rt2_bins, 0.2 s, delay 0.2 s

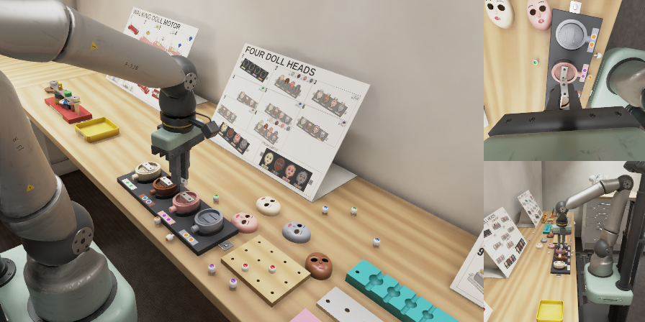R 298 -4 90, 0 1 -100, -97 -24 0, 14. Base. Camera -98 -594 558, 60 61 -52, 73 -68 5

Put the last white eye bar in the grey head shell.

0 129 102 123 127 129 115 228 128 128 128
